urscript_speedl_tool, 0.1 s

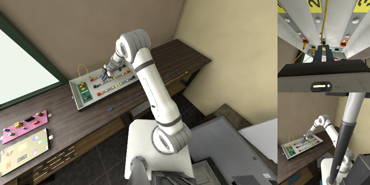R -305 614 521, -64 74 -20, 50 20 -84, 11. Camera 686, 0 85 53, 100 0 0

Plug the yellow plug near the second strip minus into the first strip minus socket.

speedl(in_tool([0.055, -0.064, -0.104, 0.23, 0.51, -0.45]), a=5)
rq_move(255)
